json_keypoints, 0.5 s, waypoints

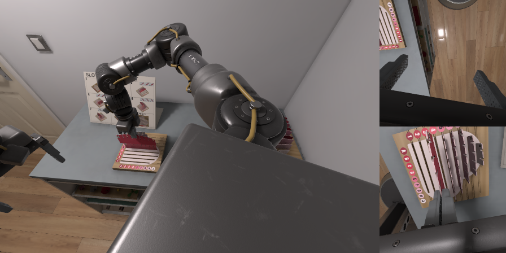R 495 -370 168, -1 0 -100, 33 -94 0, 1. L 454 -56 394, 0 0 -100, 0 100 0, 110. Base. Head -66 49. Camera 83 -71 734, 27 -60 -75, -91 -41 0
{"right": {"points": [496.0, -369.5, 287.5, 491.5, -359.5, 167.5, 498.6, -379.5, 167.5]}, "left": {"points": [453.9, -56.2, 513.5, 453.7, 9.0, 393.6, 453.8, -121.0, 393.4]}, "base": [0.0, 0.0, 0.000], "head": [-1.144, 0.855]}

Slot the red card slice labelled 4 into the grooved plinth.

{"right": {"points": [497.7, -369.0, 255.1, 491.5, -360.8, 135.1, 498.2, -379.7, 135.1]}, "left": {"points": [453.9, -56.1, 513.7, 453.8, 9.0, 393.8, 453.8, -121.0, 393.7]}}
